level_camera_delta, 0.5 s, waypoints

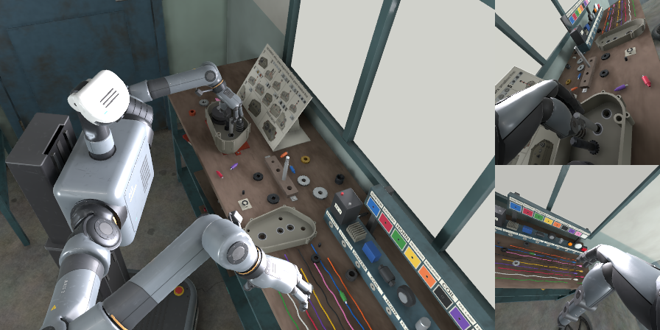R 102 853 400, 0 100 0, 100 0 -9, 96, tips 17 -13 122, 29 106 123, 6 107 125, -18 107 121. L -11 1172 1294, 4 100 -2, -90 5 44, 7, tips 17 -35 123, 25 -59 125, 6 -58 125, -14 -42 56. Base. Camera 1303, 4 75 66, 100 -5 0

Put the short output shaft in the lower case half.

R500500500 L499508500499500497493t502483494i499510497m500508496r500501500
